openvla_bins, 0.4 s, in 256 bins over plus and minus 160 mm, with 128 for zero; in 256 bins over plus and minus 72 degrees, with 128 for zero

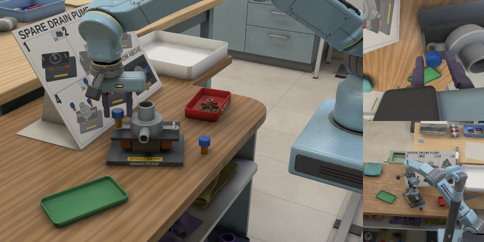R -158 -21 1005, -1 88 47, 100 -2 7, 37. Camera 547, 1 -89 -46

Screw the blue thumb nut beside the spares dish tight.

134 132 120 129 53 88 131
